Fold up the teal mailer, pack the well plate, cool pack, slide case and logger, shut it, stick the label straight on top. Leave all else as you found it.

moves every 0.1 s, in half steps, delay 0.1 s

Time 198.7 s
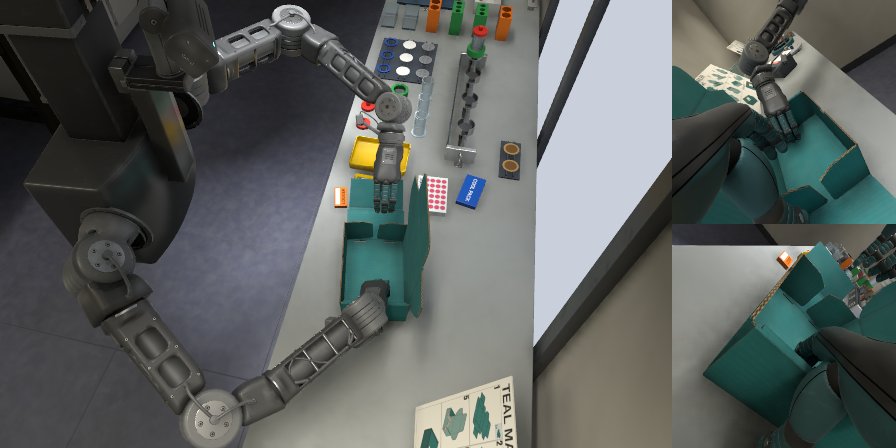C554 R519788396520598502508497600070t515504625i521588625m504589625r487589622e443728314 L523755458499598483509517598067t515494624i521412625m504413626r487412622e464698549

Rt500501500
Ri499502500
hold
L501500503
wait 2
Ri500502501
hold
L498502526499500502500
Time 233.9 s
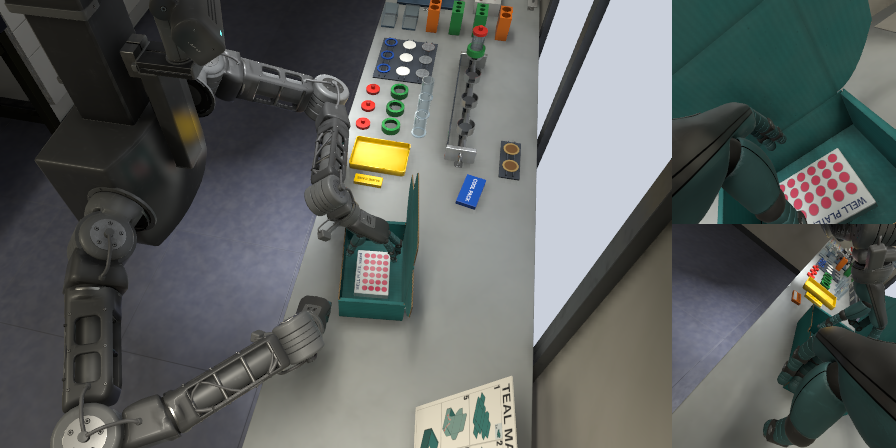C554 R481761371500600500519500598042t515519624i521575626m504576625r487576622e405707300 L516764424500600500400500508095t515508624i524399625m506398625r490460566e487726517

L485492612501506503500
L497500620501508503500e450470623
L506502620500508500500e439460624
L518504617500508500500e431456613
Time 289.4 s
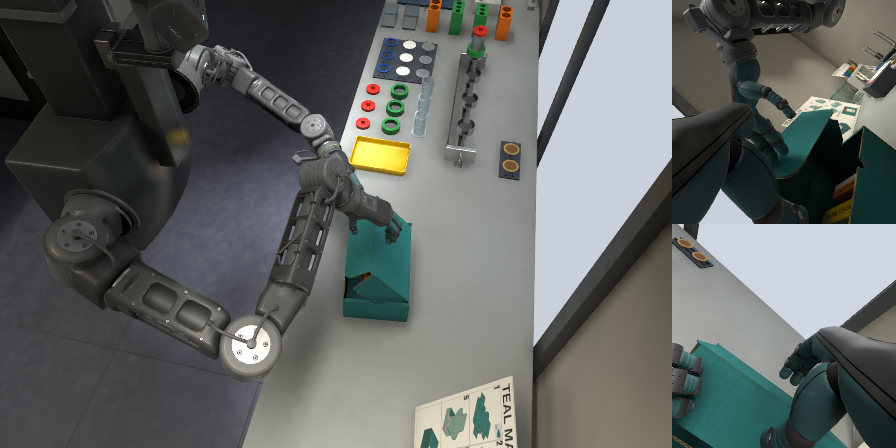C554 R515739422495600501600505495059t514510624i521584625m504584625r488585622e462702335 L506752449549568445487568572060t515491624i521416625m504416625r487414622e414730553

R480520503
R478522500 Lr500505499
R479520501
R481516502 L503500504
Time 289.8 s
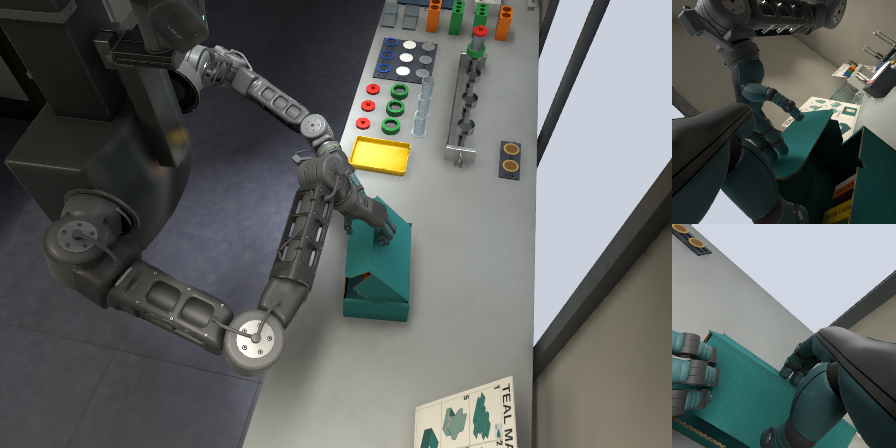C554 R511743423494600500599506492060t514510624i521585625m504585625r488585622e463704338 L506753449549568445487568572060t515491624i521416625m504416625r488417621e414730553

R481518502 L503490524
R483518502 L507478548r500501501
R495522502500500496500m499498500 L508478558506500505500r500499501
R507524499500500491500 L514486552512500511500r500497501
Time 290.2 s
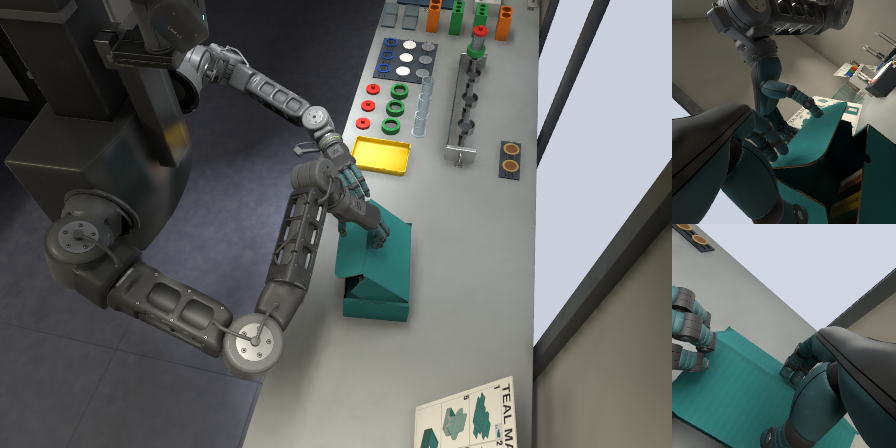C554 R509746423495600500600505492060t514510624i521585625m504585625r488585622e462706337 L507749458548569446486567573060t515491624i521416625m504416625r487418622e412726556

R514526498499500488500 L526500536520498522500r500497500e566402554
R517526498499500488500i500499500 L536514525527496530500e597386548
R519524498 L542520528534496534500e589416523
R518520496500500500500t501501500 L543522526536496534500e570472496
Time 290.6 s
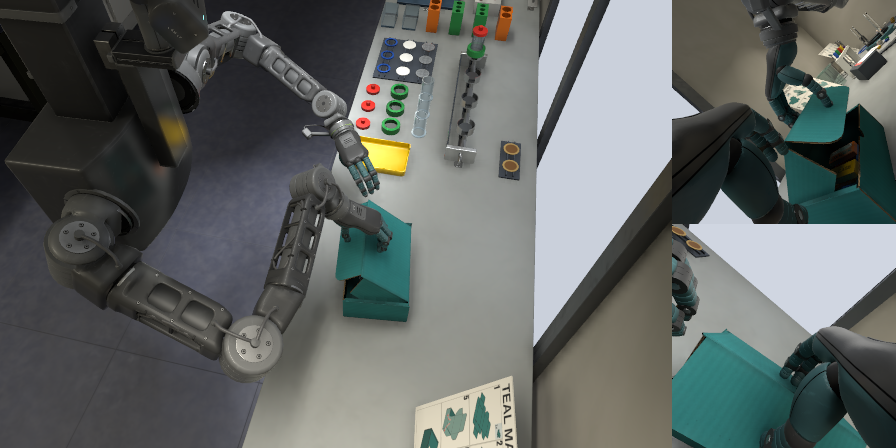C554 R512751423503600500600497492062t514508624i521584625m503584625r488585622e461708337 L514752465534586462474547584060t515491624i521416625m504416625r487415622e428707564

R515518497500500504500m501499500 L544524525538494535500
R515520497500500504500t501503500 L546524524538494535500
R508520497500500500500t501504500 L546524524536494534500
R496520500499500493500t501505500 L544522523536494534500
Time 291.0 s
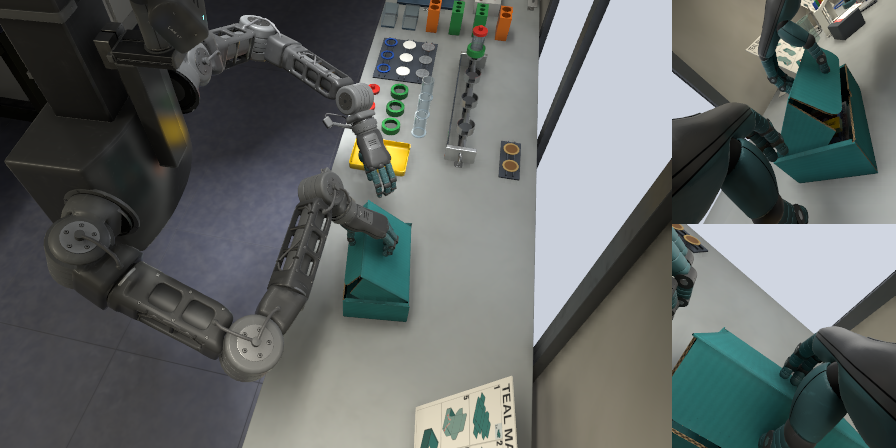C554 R515754422501600500600499492063t515506624i521584625m504584625r488585622e461709338 L521757471514598485463519591060t515491624i521416625m504416625r487415622e438710559

R489522499500500487500i501500500e495506493 L528514515526496524500
R488522501498500486500t501506500
R488522501498500486500
R487522500499500488500t500506500
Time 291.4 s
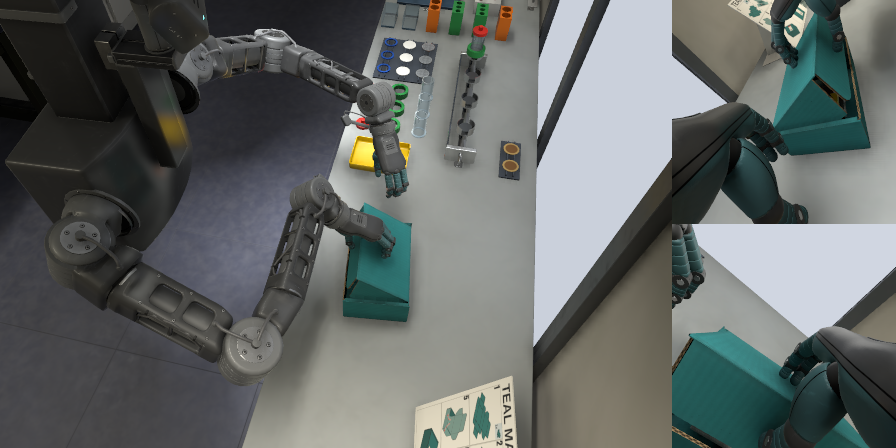C554 R513757423512599499599488492062t515507624i522584625m504585625r488585622e460710337 L526759474500600500460500592060t515491624i521416625m504416625r487415622e448715552

R488520501499498488500t500507500
R488520501499500488500i500499500
R491516500500500491500
Rt500506500
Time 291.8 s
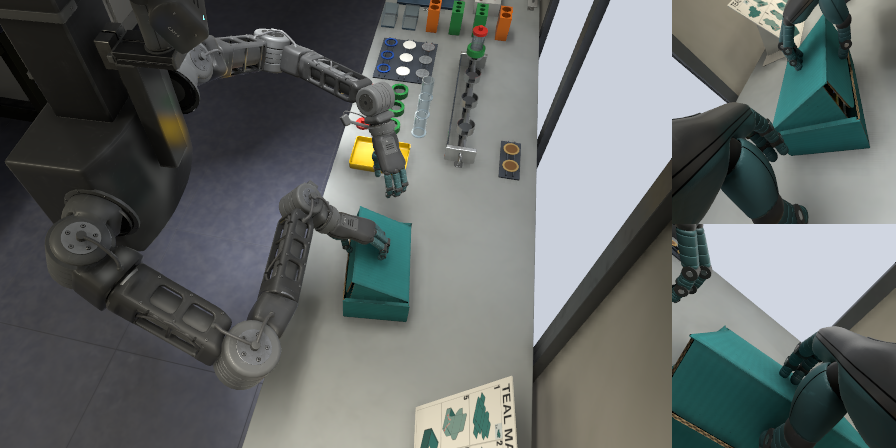C554 R512760423521598498597479492062t515509624i522585625m504586625r488585622e458713336 L526759473500600500460500592060t515491624i521416625m504416625r487415622e448715552

Ri499498500
Rm499496501
R498504499500500504500
R494506499500500513500
R489510499501500525500m500495500
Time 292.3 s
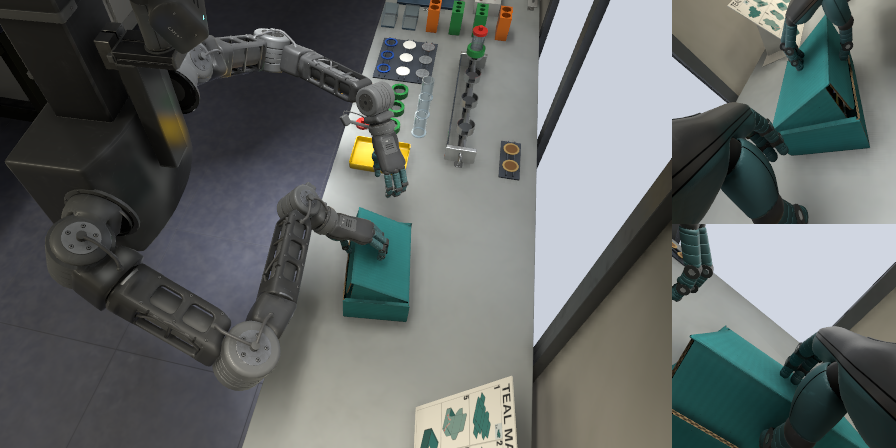C554 R511760423520598498598480492061t515510624i521585625m504586626r488585622e459713336 L526759474500600500460500592060t515491624i521416625m504416625r487415622e448715552

R488518501501500528500i500497501
R488522501503500524500m500493499
R489526499503500520500t500502500i501500500
R494524499501500516500t500501500m500493499e501500503
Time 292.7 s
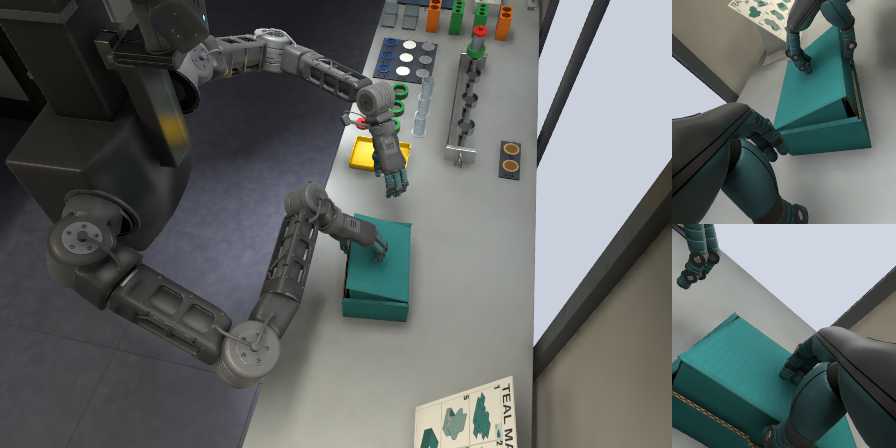C554 R509763423505600500600495492058t515512624i521583626m504587626r488585622e458713337 L526759473500600500460500592060t515491624i521416625m504416625r487415622e448715552

R496524500499500515500t499500500
R496522500500500513500t499498500i500501500
R496516500502500510500t500497500m501500500 L500502500
Rt500497500m500503500
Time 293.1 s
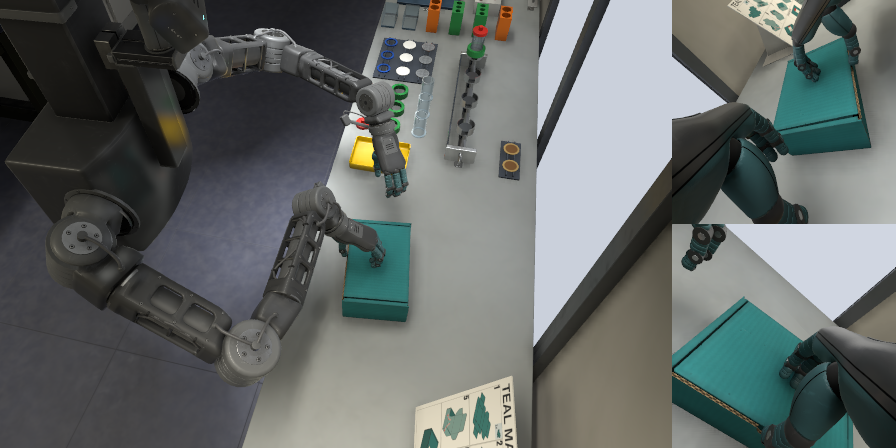C554 R508767423495600500600505492055t515513624i521585625m504580625r488585622e458714337 L526759473500600500460500592060t515491624i521416625m504416625r487415622e448715552

Rm500504500
hold
Rt500504500i500496500m500496500r500496500 Lt500496500i500504500m500503500r500504500
R497482496t500511500i500488500m500489500r500488500 Lt500494500i500505500m500505500r500505500
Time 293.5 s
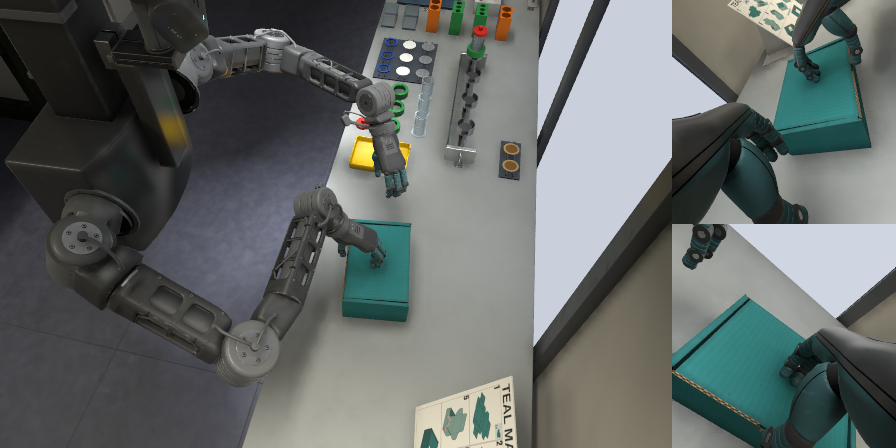C554 R508767423494600501599506492059t515510624i521585625m504583625r488585622e458714337 L526759473500600500460500592060t515491624i521416625m504416625r487415622e448715552

R496452491500498500500 L497500501500502500500i500505500m500505500r500505500
R493446461500496496500t500504500i500495500m500495500r500495500 Lt500495500i500505500m500505500r500505500
R486466423501494489500t500503500i500496500m500498500r500498500e468476418 Lt500496500i500505500m500505500r500505500
R477488391503494486500t500503499e441478388 Lt500496500i500505500m500505500r500505500
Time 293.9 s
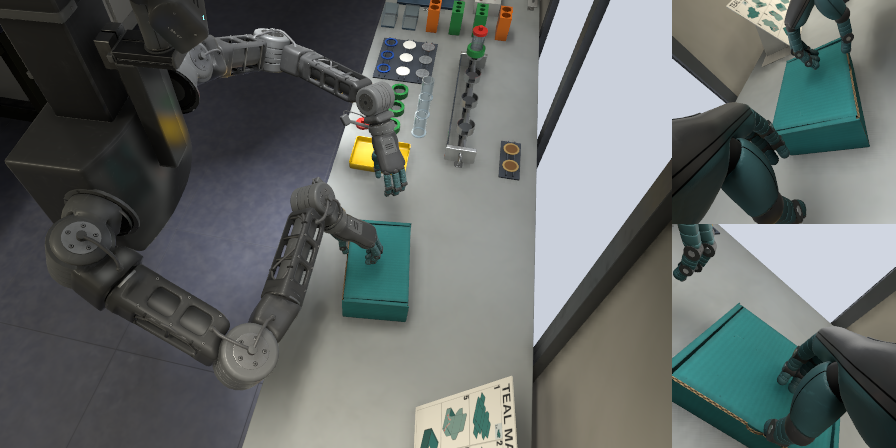C554 R507760420495600501600505494040t515520624i521575625m504573625r488574622e458711333 L526759474500600500461500592049t515485624i521422625m504421625r487421622e448715552

R473496378503492486500t500501500e418478379 Lt500496500i500504500m500505500r500505500
R472500375503490486500t500505499i500497499m500498500e400474381 L498500499i500504500m500505500r500505500
R470500374502490483500t500500501i500500499m500500501e384468389 Lt500496500i500504500m500505500r500505500
R468500375502490483500i500501500e372460398 Li500504500m500505500r500505500
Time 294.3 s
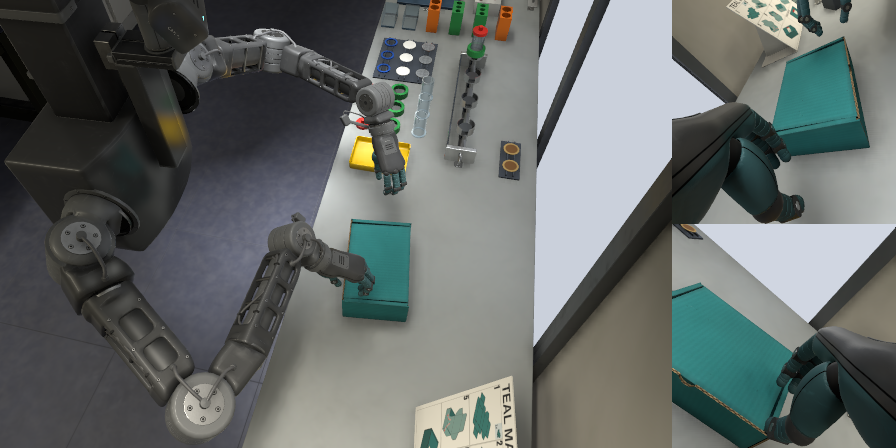C554 R502758395506600503600494499035t515522624i521572625m504572625r488573622e441706309 L525759473500600500461500592038t515480624i521428625m504427625r487427622e448715552

R468500375502490483500t500498500m500501500e365450412 Lt500496500i500504500m500505500r500505500
R467500373504492484500 Lt500496500i500504500m500505500r500505500
R467498373504492484500 Lt500496500i500504500m500505500r500505500
R464496373502492483500 Lt500496500i500504500m500505500r500505500
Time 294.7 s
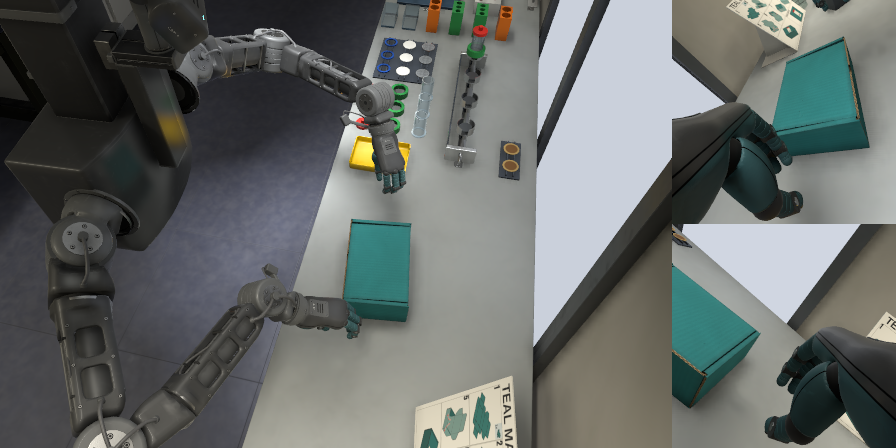C554 R495758369519598505598481506036t515522624i521573625m504572625r488573622e412696290 L525759473500600500461500592028t515476624i521433625m504434625r488434622e448715552

R463496375502492483500 Lt500496500i500504500m500505500r500505500
R463496375505490482500 Lt500496500i500504500m500505500r500505500
R464494378505490482500 Lt500496500i500504500m500505500r500505500
R468496400503492486500 Lt500496500i500504500m500505500r500505500
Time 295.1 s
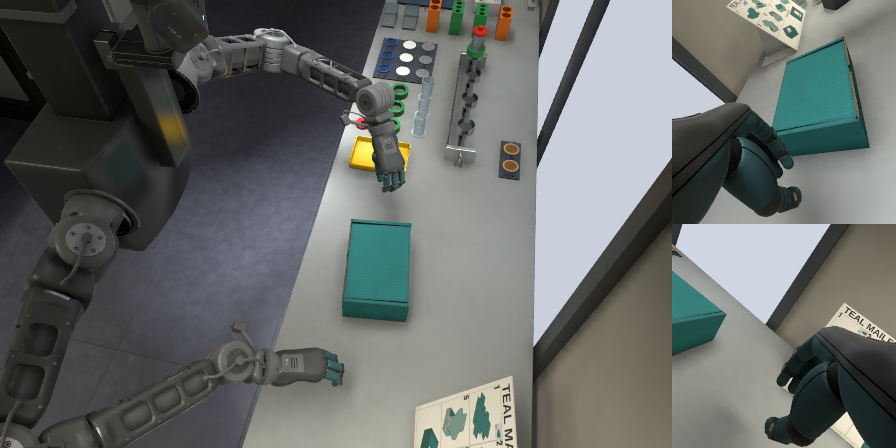C554 R486756339533594509593466513037t515521624i521573625m504573625r488573622e378678287 L525759473500600500461500592017t515471624i521438625m504440625r488441622e448715552

R475498426501494489500 Lt499496500i500504500m500505500r500505500
R482498443500496491500 Lt499496500i500504500m500505500r500506500
R484496444501496494500 Lt500495500i500505500m500505500
R480496443501496494500 Lt500495500i500505500
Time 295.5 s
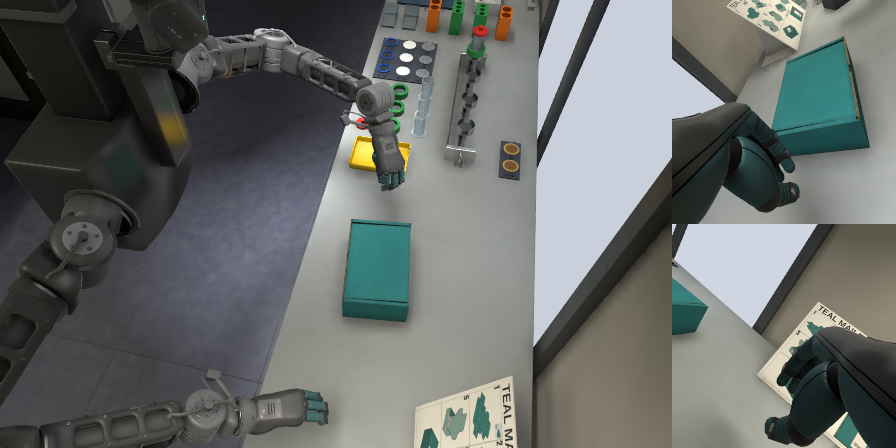C554 R482756325539591511590460516037t515521624i521573625m504573625r488573622e369676289 L525759473500600500461500592008t515467624i521442625m504446625r487446622e448715552

R479498440501496494500 Lt500495500i500505500
R481498441502496492500e444550525 Lt500495500i500504500
R481498441500494491500e453546525 Lt500495500i500503500
R477494427501494489500e457544527 Li500501500
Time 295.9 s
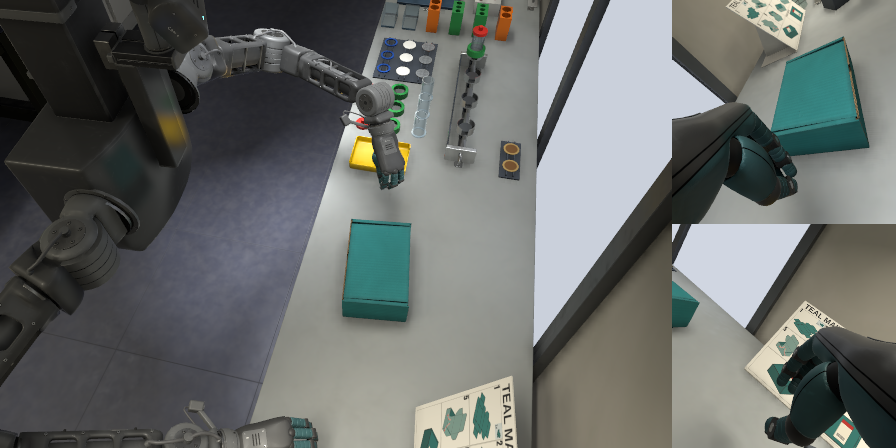C554 R477755311544589514587454519037t515521624i521573625m504573625r488573622e354686295 L525759474500600500461500592000t515461624i521448626m504449625r487449622e448715552

R467494402503492486500 Lt501491497i500506498m500503499
R459494384504492484500 Lt502479491i499514494m500506497
R457492379502492483500 Lt503474487i498517492m500508496
R458492377502490483500e505540507 Lt502484493i498511495m500504498
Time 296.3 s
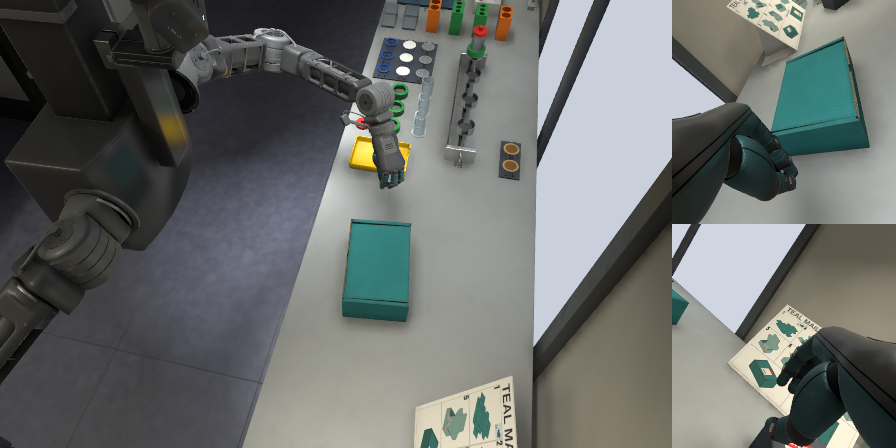C554 R469754290552583518580445523037t515521624i521573625m504573625r488573622e348697300 L525759473500600500461500592000t515456623i522449625m504451625r487449622e448715552

R458492377502490483500e521534498 Lt501494498i498505498m501501499
R465492403502492488500e527522491 Lt501501500i498501499m501499500
R483496451501496494500e517508493 Lt501501500i500502499
R496500487
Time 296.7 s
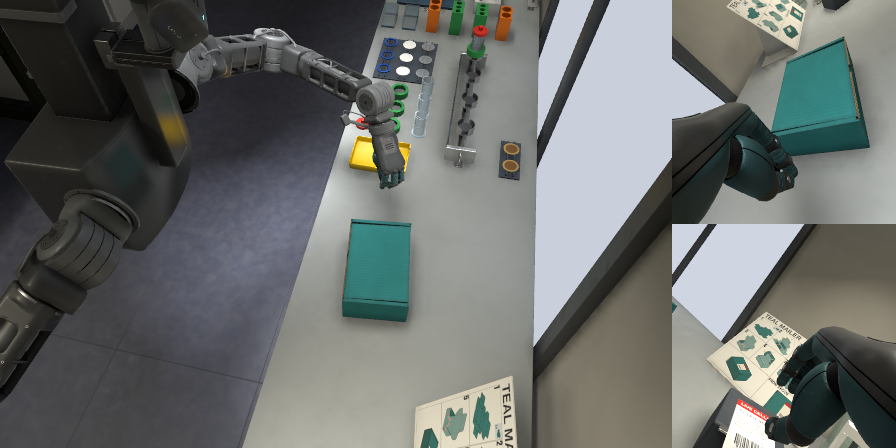C554 R461752267560577523572436527037t515521624i521573625m504573625r488573622e352702299 L525759473500600500461500592000t514457623i521448625m504450625r487449622e448715552

hold
hold
R493528496506500485500 Lm500501500
R485556490511500470500e521578520
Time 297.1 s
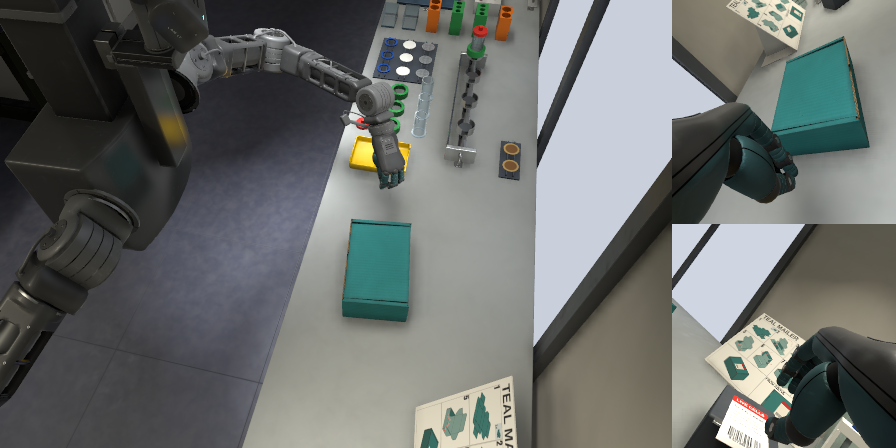C554 R461752267561576523571435527037t515521624i521573625m504573625r488573622e352704300 L525759473500600500461500592000t515458623i522449625m504450625r487449622e448715552

R485558490512500468500e531620545
R493546496510500476500e538620553
R498540499510500480500e545592543
R497538496507500481500e549570532
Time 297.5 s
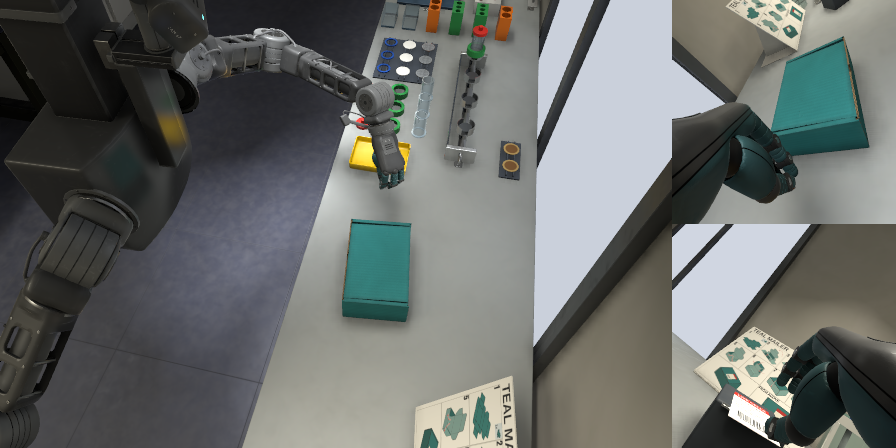C554 R459762266575560528556420522037t515521624i521573625m504573625r488573622e358723307 L525759474500600500461500592000t515458623i522449625m504451625r487449622e448715552

R502538496507500481500e556558527
R512536504506500483500e561550522
R526526511505498489500e550534517
R534516513503500495500e537524512
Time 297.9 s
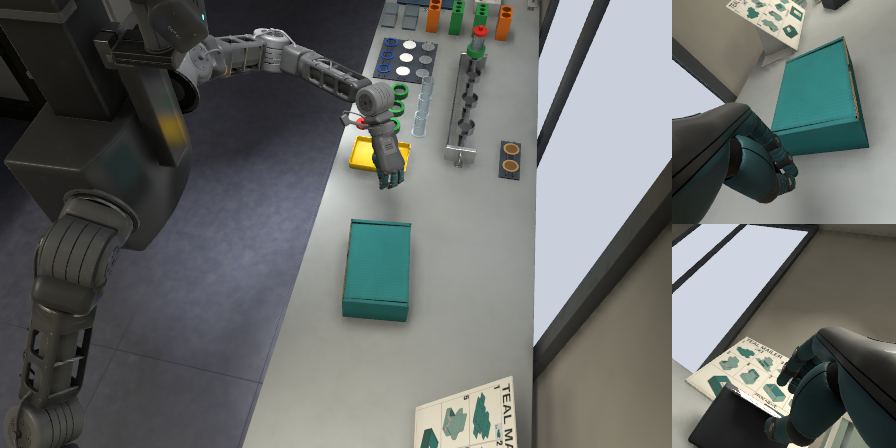C554 R461770266583547532543412517037t515521624i521573625m504573625r488573622e372738314 L525759473500600500461500592000t515458623i522449625m504451625r487449622e448715552

R538510513e528518510
R535506511e524514510
R522504509
hold
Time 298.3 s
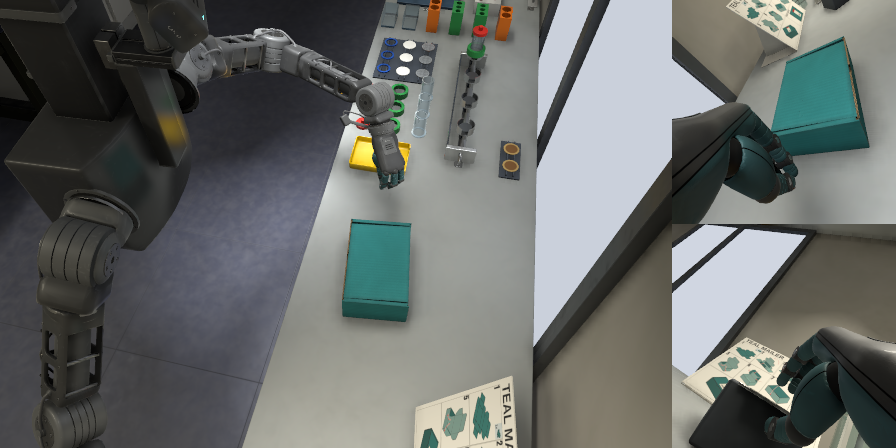C554 R469772269583545532542411516037t515521624i521573625m504573625r488573622e377741316 L525759473500600500461500592000t515458623i522449625m504451625r487449622e448715552

hold
hold
hold
Rt500501500i500499500m500499500r500499500
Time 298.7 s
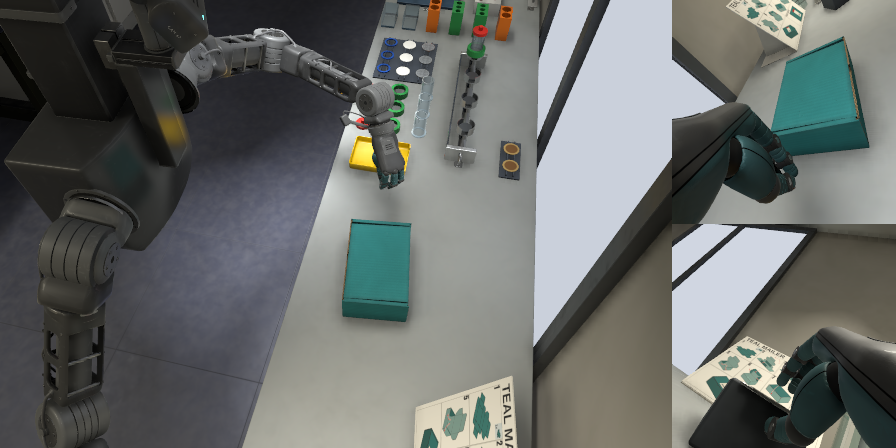C554 R469772269583545532542411516037t515521624i521573625m504573625r488573622e377741316 L525759473500600500461500592000t515458623i522449625m504451625r487449622e448715552

Rt500504500i500495500m500495500r500495500
Li499503499
Rt500504500i500495500m500495500r500495500
Rt500503500i500495500m500495500r500495500
